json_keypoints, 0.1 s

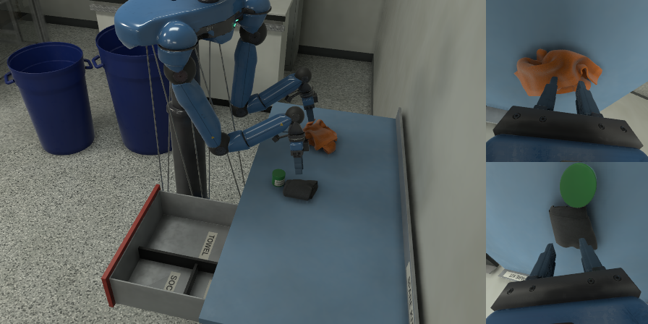R 458 49 303, 32 -20 -93, -41 85 -32, 47. L 294 411 309, 19 17 -97, -63 78 1, 37. Base. Camera 1107 -1212 1458, -46 63 -63, 79 61 2
{"right": {"points": [419.4, 72.3, 413.7, 471.9, 20.1, 313.5, 444.5, 77.3, 291.8]}, "left": {"points": [270.6, 390.3, 425.3, 275.7, 433.2, 309.7, 311.7, 388.9, 309.0]}, "base": [0.0, 0.0, 0.000]}

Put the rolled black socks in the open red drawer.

{"right": {"points": [431.2, 45.5, 421.0, 483.8, -1.7, 314.2, 444.0, 76.3, 297.4]}, "left": {"points": [270.6, 390.2, 425.3, 275.7, 433.1, 309.7, 311.8, 388.8, 309.0]}, "base": [-0.1, 0.0, 0.000]}
